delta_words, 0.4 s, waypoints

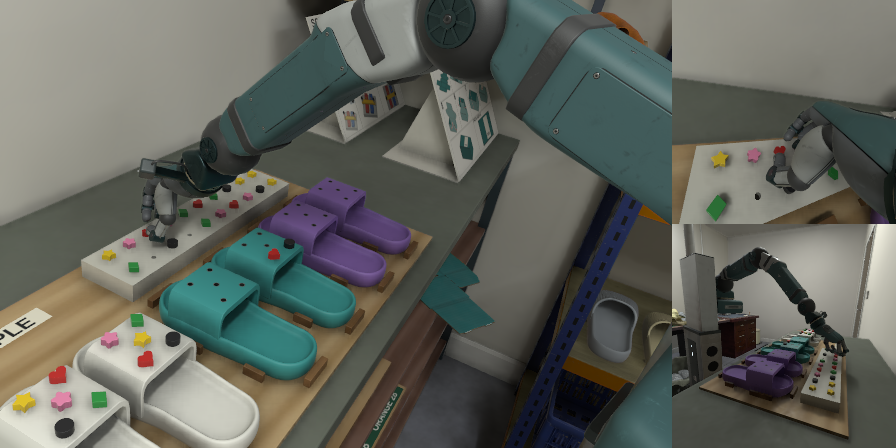R -206 474 725, -30 95 -12, -43 -2 90, 13, tips 17 27 106, 17 67 108, 7 43 74. Base. Camera 518, 8 50 86, 99 -16 0

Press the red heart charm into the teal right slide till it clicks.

R right 27 up 31 near 12 tipnear 1 tipright 2 open 1t500500500i499501501m500500500 B500500500
